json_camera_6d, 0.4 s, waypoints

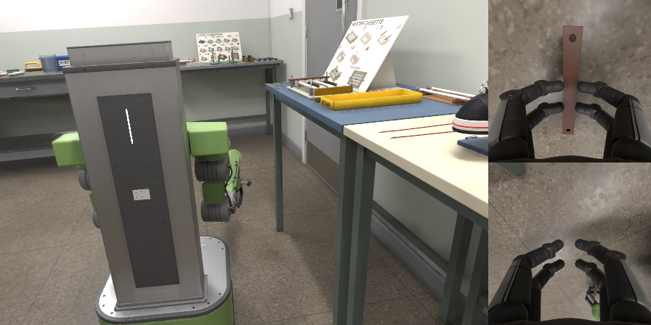R -42 215 1785, 5 94 35, -28 35 -90, 17, tips 18 -16 146, 18 16 146, -18 17 146, -18 -17 147. L -399 442 1832, 6 93 35, -36 35 -87, 16, tips 18 17 130, 18 -15 131, -18 -16 131, -18 16 131. Base. Camera 1055, -6 -94 -35
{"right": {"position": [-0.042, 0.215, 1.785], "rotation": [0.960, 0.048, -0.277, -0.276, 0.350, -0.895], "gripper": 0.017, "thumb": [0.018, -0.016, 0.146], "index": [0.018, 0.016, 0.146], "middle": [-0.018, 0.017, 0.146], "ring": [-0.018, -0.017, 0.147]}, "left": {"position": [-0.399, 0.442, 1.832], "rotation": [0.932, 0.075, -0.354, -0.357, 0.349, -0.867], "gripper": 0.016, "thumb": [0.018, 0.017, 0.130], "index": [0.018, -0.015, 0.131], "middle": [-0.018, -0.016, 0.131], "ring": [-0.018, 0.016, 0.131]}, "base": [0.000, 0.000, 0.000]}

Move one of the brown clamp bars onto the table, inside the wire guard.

{"right": {"position": [-0.042, 0.215, 1.785], "rotation": [0.960, 0.047, -0.277, -0.276, 0.350, -0.895], "gripper": 0.017, "thumb": [0.018, -0.016, 0.146], "index": [0.018, 0.017, 0.146], "middle": [-0.018, 0.017, 0.146], "ring": [-0.018, -0.017, 0.146]}, "left": {"position": [-0.420, 0.381, 1.810], "rotation": [0.934, 0.073, -0.350, -0.353, 0.348, -0.869], "gripper": 0.001, "thumb": [0.018, 0.014, 0.129], "index": [0.018, -0.009, 0.128], "middle": [-0.018, -0.009, 0.128], "ring": [-0.018, 0.009, 0.128]}, "base": [0.000, 0.000, 0.000]}
